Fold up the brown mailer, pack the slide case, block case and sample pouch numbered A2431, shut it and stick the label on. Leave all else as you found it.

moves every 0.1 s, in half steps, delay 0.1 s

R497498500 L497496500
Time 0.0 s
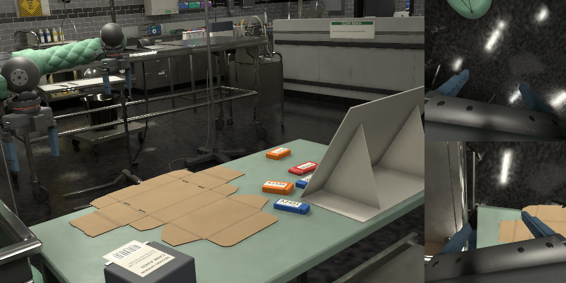C516 R384590526500600500553500585110e261552499 L403579706500600500553500585110e370542827

R497494500 L497492500
R497486500e513494505 L497486500e507486493
R497476500e511482503 L497474500e509474492
R497464500e511470503 L496462498e509462492
R497456500e511462503 L496456498e509454492
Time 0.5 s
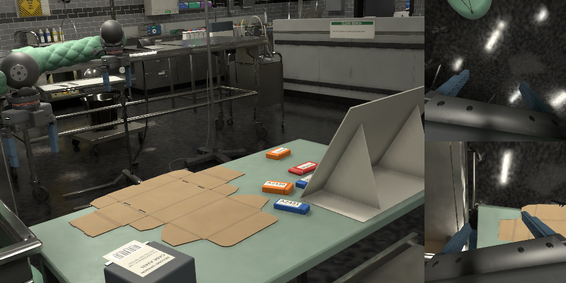C516 R384587526500600500553500585110e261549499 L403576706500600500553500585110e370540827

R497448500e513458505 L497446500e510452491
R497442500e513454505 L497440500e510448491
R497446500e513458505 L497446500e510450491
R497450500e513460505 L499450499e510452491
R497452500e511458503 L499452499e509452492
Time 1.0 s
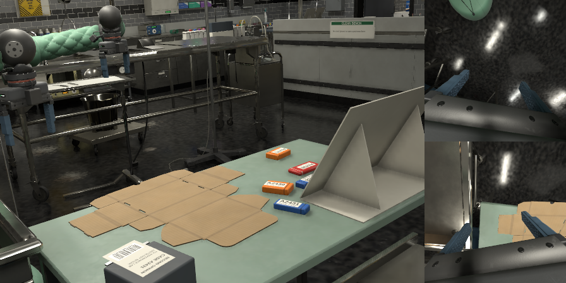C516 R384574526500600500553500585110e262537499 L403563706500600500553500585110e370528827

R496454498e511460503 L496454498e509452492
R496450498e511460503 L494450500e509452492
R497452500e513458505 L496450498e509452492
R497456500e513462505 L497456500e509454492
R497456500e513464505 L497456500e509454492
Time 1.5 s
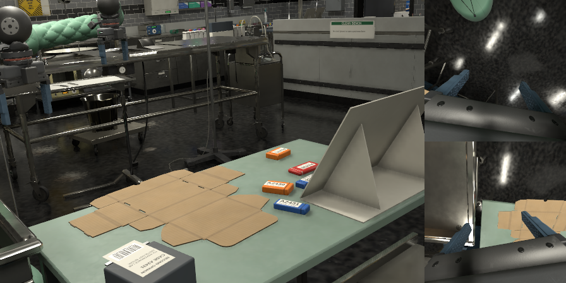C516 R384560526500600500553500585110e261524499 L403549706500600500553500585110e370515827

R497452500e513460505 L497452500e510452491
R497450500e513458505 L497450500e510450491
R496454498e513460505 L496452498e510452491
R496454498e513460505 L496452498e510452491
R497454500e513458505 L496454498e509452492
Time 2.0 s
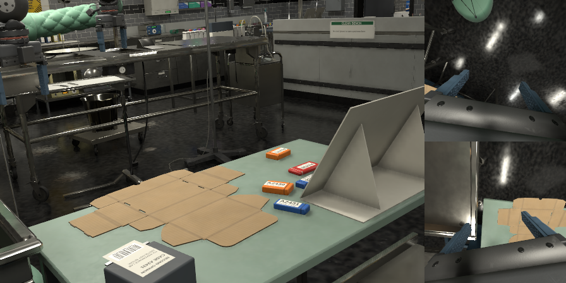C516 R384549526500600500553500585110e261512499 L403538706500600500553500585110e370503827

R497458500e513462505 L497456500e509454492
R497466500e513466505 L497466500e509456492
R497478500e513480505 L497478500e507466493
L497488500e511484488
R496496498
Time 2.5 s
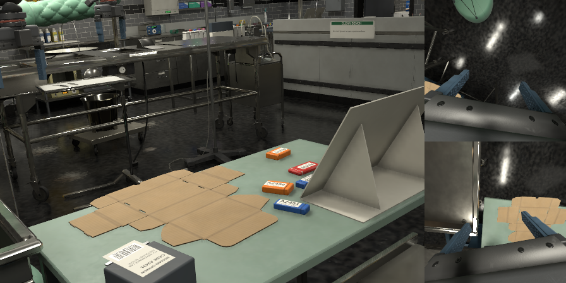C516 R384540526500600500553500585110e261502499 L403529706500600500553500585110e370492827

hold
hold
hold
hold
B501502499
L496496498 B503507496
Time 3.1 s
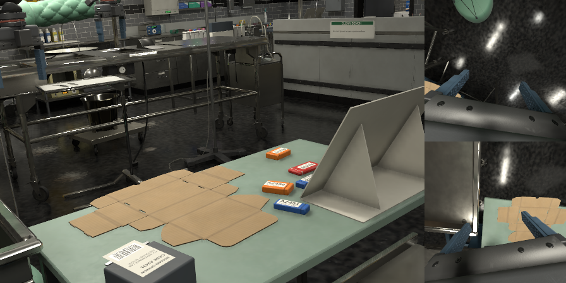C516 R384540526500600500553500585110e261502499 L403529706500600500553500585110e370492827

B506512492
B509517489
B511522487
R500498503 B513527484
B516531481
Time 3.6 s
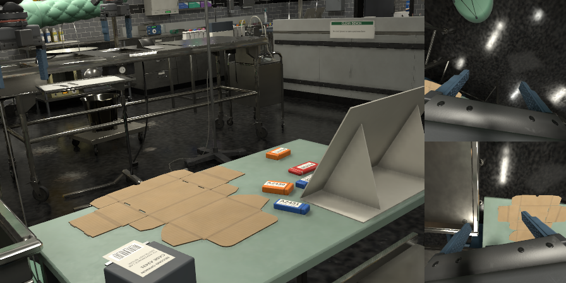C516 R386540525500600500556500583110e263502502 L410529704500600500555500583110e381492826

B519535478
B521540475
B522543473
B524547471
B526549470
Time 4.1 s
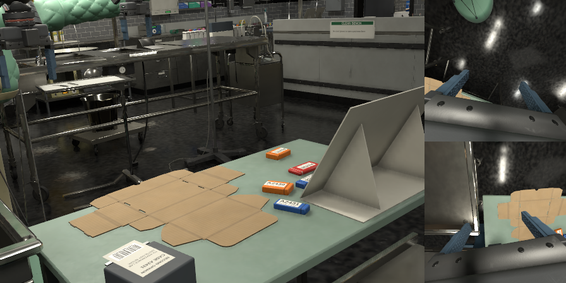C516 R391540524500600500563500578110e266502511 L430529700500600500562500578110e412492824

B528553467
B528553467
B529555466
B530556465
B531558464
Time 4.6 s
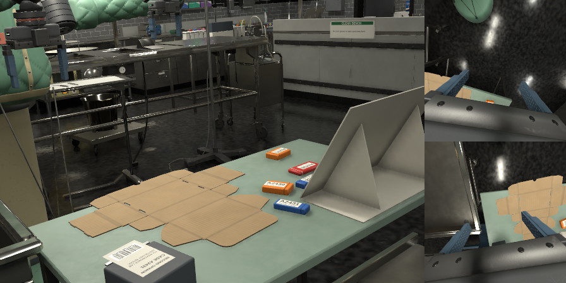C516 R398540521500600500572500570110e272502523 L459529691499600500571500570110e455492816

B530557465
B530556465
B530556464
B529555465
B527552468
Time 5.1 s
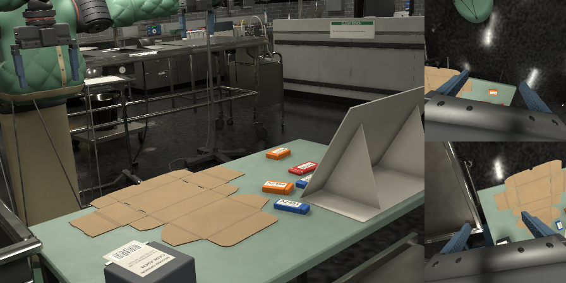C516 R405539516500600500580500560110e280502536 L488529677500600500580500560110e502492801

B526550469
B525548470
B524545472
B522541474
B520538477
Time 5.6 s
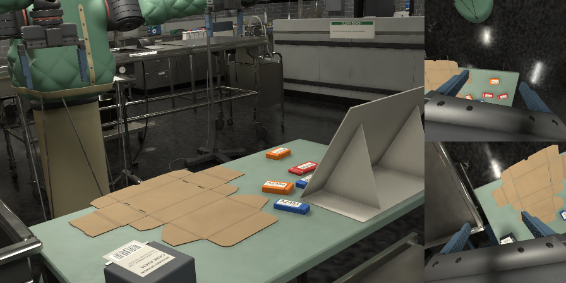C516 R411539512500600500587500550110e289502545 L512529661500600500587500550110e540492783

B517534479
B515529482
B512524485
B510520488
B507515491
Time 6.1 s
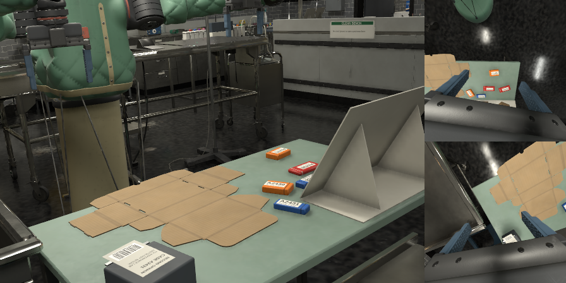C516 R414540508500600500590500543110e295502551 L526529650500600500590500543110e563492769

B505510494
hold
hold
hold
hold
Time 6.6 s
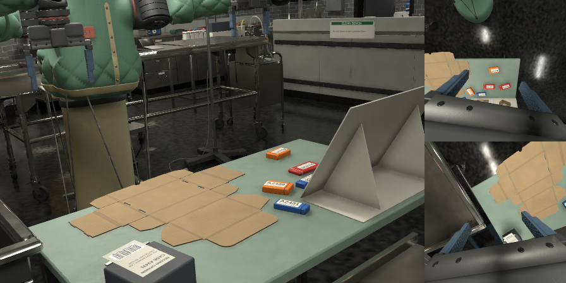C516 R415540507500600500591500541110e297502553 L530529647500600500591500542110e569492766

hold
hold
R499498501
R498498504501500499500
R501498507502502496500
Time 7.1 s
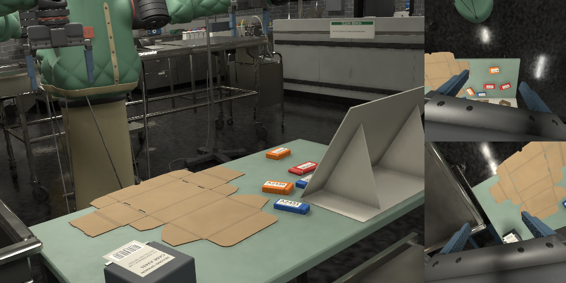C516 R415540507500600500591500541110e297502552 L530529647500600500591500542110e569492766

R505500512505502493500e511506498
R509500516508504490500e511500498 Le502490487
R516500521508506488500e507498499
R521502527511506485500e509506498
R525498531515508484500e509506498 Le504498486
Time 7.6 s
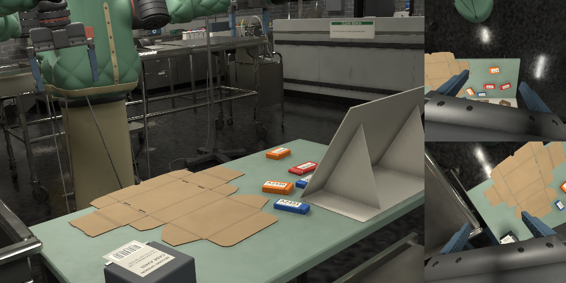C516 R418540511507600505592492538110e296502553 L530529647500600500591500542110e569492766

R529498535518510481500e507506499
R533498540521512478500e504506499 Le504502486
R536490543522516477500e503504500
R537488547525518474500e500506500 Le502494485
R540482550530520473500e500506500 Le502494487
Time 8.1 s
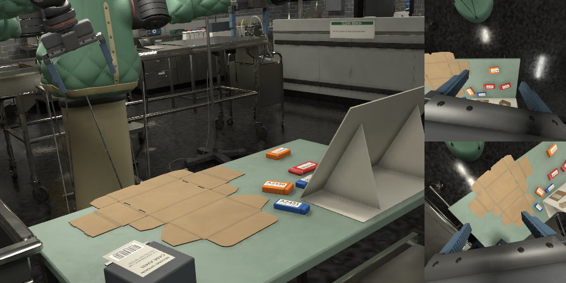C516 R426540519523596518592472528110e294502553 L530529647500600500591500542110e569492766

R541476552535522473500e500506500 Le502494487
R544468549538524474500e500504500 Le504498486
R546462548541528474500e499506501 Le504498486
R543458545547532474500e496508501 Le504500486
R541450539549534477500e496508501 Le504500486
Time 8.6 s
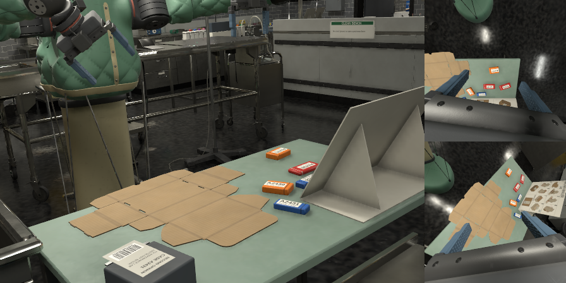C516 R440534533554575538583445491110e291501554 L530529647500600500591500542110e569492766

R539444532554536476500e496508501 Le504500486
R539440522558538477500e496508501 Le504500486
R532438509562540482500e496508501 Le504500486
R530436497569544484500e496508501 Le504500486
R528440483574546487500e496510501 Le504500486
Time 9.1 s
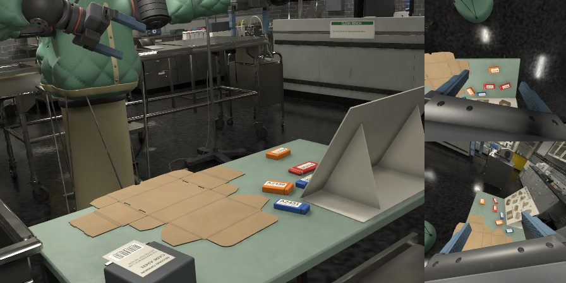C516 R451521540578543544562446443110e286501555 L530528647500600500591500542110e569493766

R525444472580546490500e499512499
R522452459584548491500e501514499
R518460446592550495500e503514497
R513474437599550496500e506514497
R506490432599548496500e507512496
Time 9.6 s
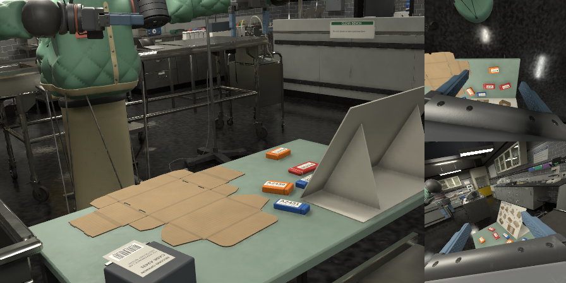C516 R459506530598505519518512402110e283502556 L530529647500600500591500542110e569493766

R499506431601548498500e507510496
R492520432603548498500
R487534438603548498500
R480550445601548498500e514510495
R474562453601548498500e513506496 Le502492487
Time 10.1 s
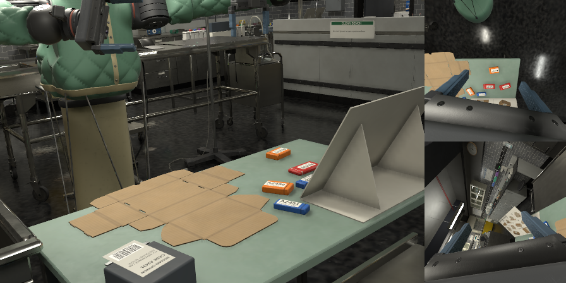C516 R459510512597505476484588456110e282503557 L530529647500600500591500542110e569493765

R468572467596550499500e514502495
R461580481595552500500e514502495
R456586494591552502500e514502495
R453588505585552504500e514500495
R451584517579550507500e514500495
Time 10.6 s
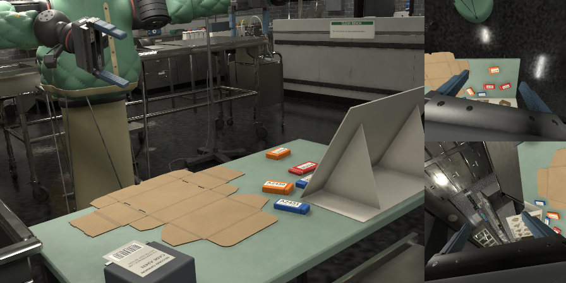C516 R450531504579538452489586549110e283505557 L530529647500600500591500542110e569493766

R446580530575550508500e514502495 Le503496489
R444578540569550510500e513504496 Le503498489
R442570547564550515500e514502495
R445560553557546516500e514502495
R445554558551544518500
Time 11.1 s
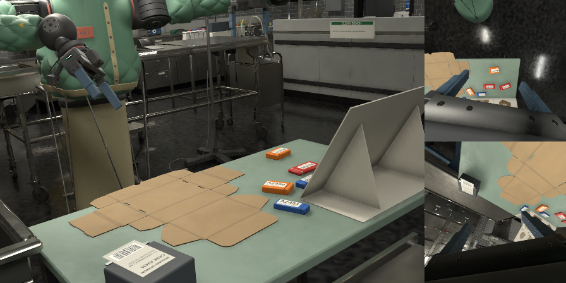C516 R437553512553575459520536591110e283505557 L530529647500600500591500542110e569493766

R445546558547540519500
R448536558543538521500
R451528556537534520500
R452522554533530521500
R457516547529526520500
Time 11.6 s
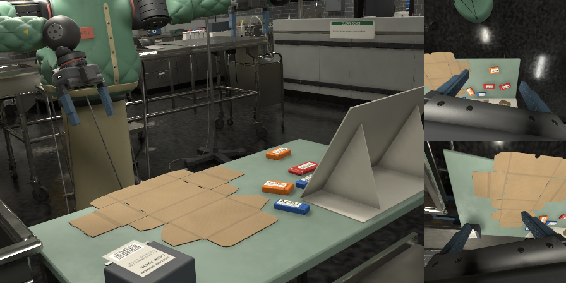C516 R424564526529593479549505587110e283506556 L530529647500600500591500542110e569493765

R462512545525524518500
R467508538519520515500
R471504534516518515500
R476502527514514512500
R481500520511510509500
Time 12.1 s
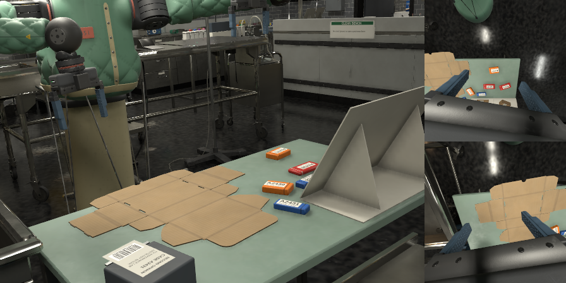C516 R415569538510599497568495573110e283506556 L530529647500600500591500542110e569493765

R485498513505506506500
R491498508503502503500
hold
hold
hold
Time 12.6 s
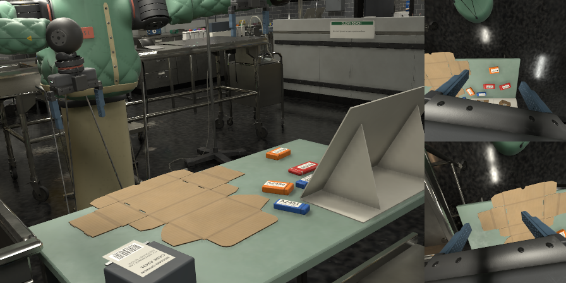C516 R411569543504600504573495568110e283506556 L530529647500600500591500542110e569493765

hold
R496496501
R494494503
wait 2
R499500501500500500460 L493500498500500500460
R499512501500500500460 L475524482500496500460
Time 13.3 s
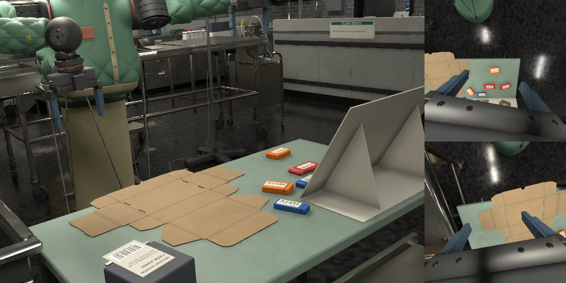C516 R411569543504600504573495568110e283506556 L530529647500600500591500542110e569493765

R500526500500500500460 L455550462500494500460e511480441
R501536499500500500469 L444566451499492501477
R503542500 L440570446499492501500
R504544504 L437572449499492501500
R504542504e520520495 L439570450499492501500
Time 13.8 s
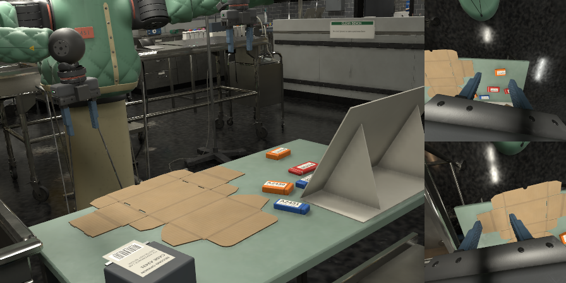C516 R412577542504600504573495568060e284509556 L519543637499600500588501547059e571490752

R504542504e520518495 L439570450499490501500
R503542503e520518495 L440570449497490500500
R503542500e519526497 L440570449497492500500
R503542500e521528497 L439570447499492501500
R503544503e521526497 L438572446499492501500
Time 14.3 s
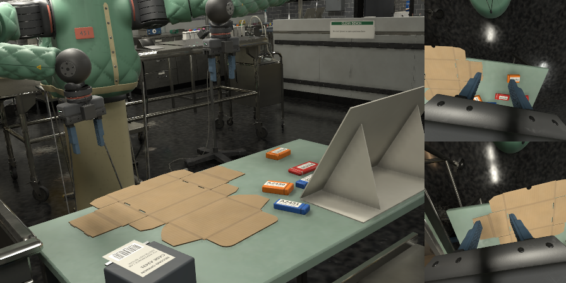C516 R414589543504600504573495568060e287514556 L503563623499600499584502554059e572490728

R503544503 L440570449499492501500
R503544503 L440570449497492503500
R504542502 L440568449497490503500e481528399
R504542502 L440572449499490501500e474528391
R501542501500502500500 L440572449497492500500
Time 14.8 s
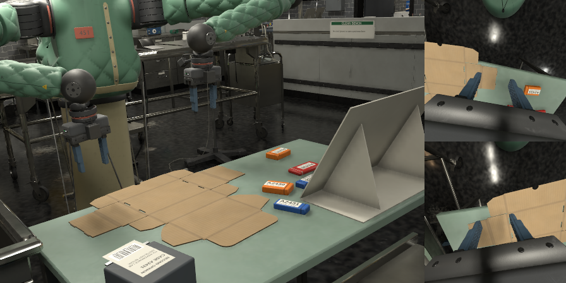C516 R415602543504600504573495568060e290520555 L487583608497600498579504561059e569495702

R500542503 L442572448497492500500
R500542503 L443572449499492501500
R499538501 L448576455499492501500e464552416
R500532503 L456584464499494501500e465550426
R500524503 L474580480497496500500e473550449
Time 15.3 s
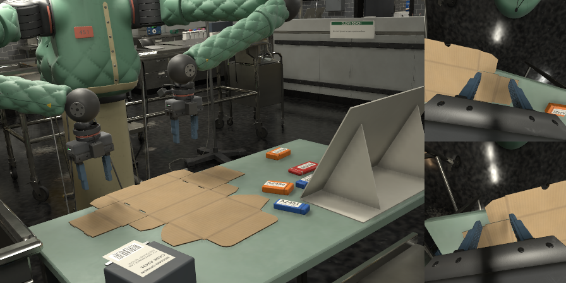C516 R416613543504600504574495568060e292526556 L473601596497600498575504566059e560506678

R500516503 L493564495e484540474
R500508503e516506497 L500536503e491528490
L501508504e497516497
Le497508497
hold
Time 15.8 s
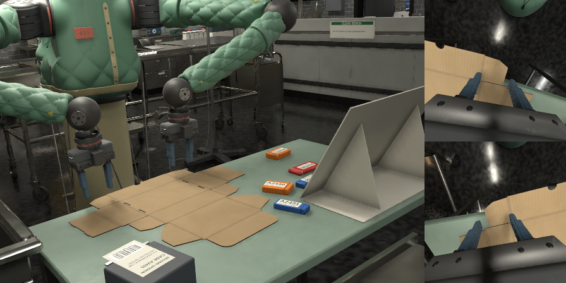C516 R416618543504600504574495568060e293527556 L468618592497600496573505568059e557514672

L500498500
hold
R500498503
R503498503
hold
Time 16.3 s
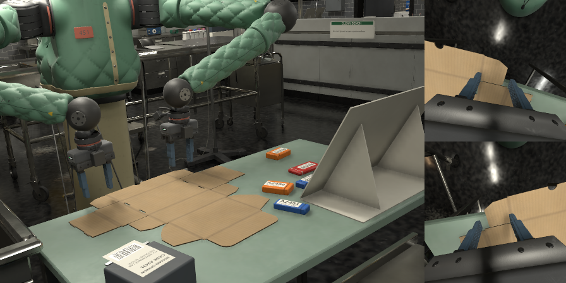C516 R416618543504600504574495568060e293527556 L469618592497600496573505568059e557514672

hold
hold
R500520503500498500500 L500520503
R503542503 L503542503501500501500
R503540503 L503542503e492524488
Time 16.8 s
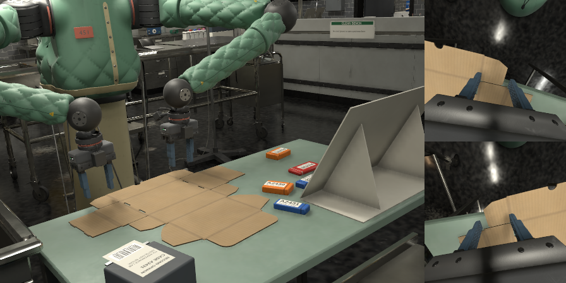C516 R416620543504600504573495568060e294528556 L469620592497600496573505568059e557515672

R504524504499500499500 L500526500
R508510512 L492510494
R512500516 L483500491
R511500515 L488498492
R508498512 L493496495
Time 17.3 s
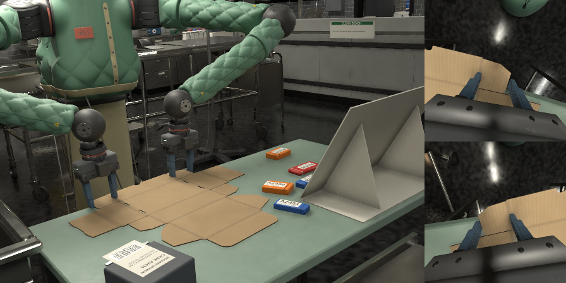C516 R418626544504600503573495568062e296532556 L468627591496600497573505568061e555519669

R507492510503498497500 L494490497497500503500
R508488509504498496500 L494486497494500505500
R508482509507500493500 L494482497493500507500
R507480510508500490500 L494480497491500508500
R505478512509500489500 L493478495490500509500
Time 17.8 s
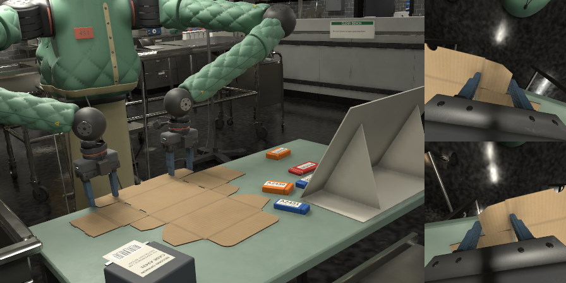C516 R418625544505600504573494568062e295532556 L468625591495600496573507568062e556518671

R508478512512500489500e496502501 L492476494488500511500
R511474512513498488500 L489474494487500512500
R513470515512498486500 L486470491488500514500
R516470521511500488500 L484468488489502512500e504496507
R519470524510500491500 L481468482490502509500
